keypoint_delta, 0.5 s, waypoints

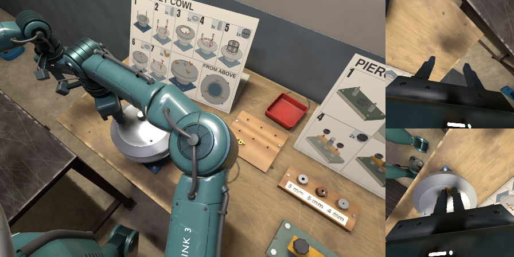R -226 533 344, 0 100 0, -33 0 95, 14. L -405 571 495, 0 100 -1, -97 0 22, 68. Base. Camera 690, -5 87 49, 100 5 0

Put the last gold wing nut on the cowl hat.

R500495500504500489496500511 L500500500
